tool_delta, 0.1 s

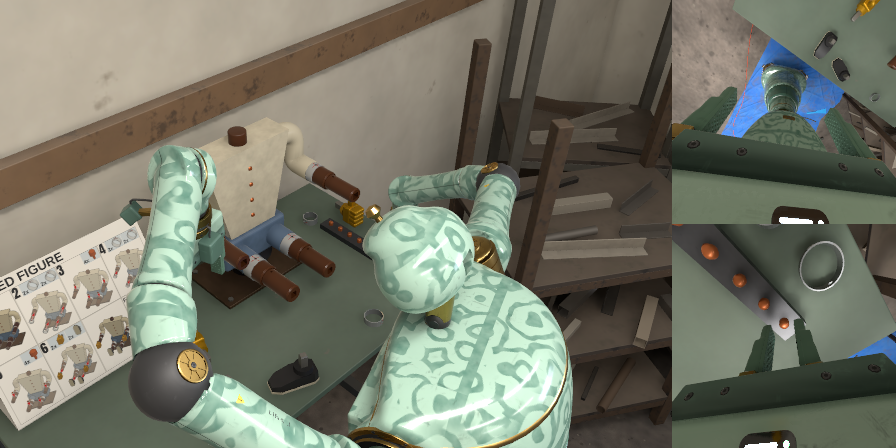R 196 1219 1437, 1 100 0, 96 -1 28, 26. L -194 756 805, 0 100 0, 41 0 91, 110. Base. Camera 1268, 1 61 79, 100 -2 0

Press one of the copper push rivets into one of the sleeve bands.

R500499513501501501500 L500500500 B500500500
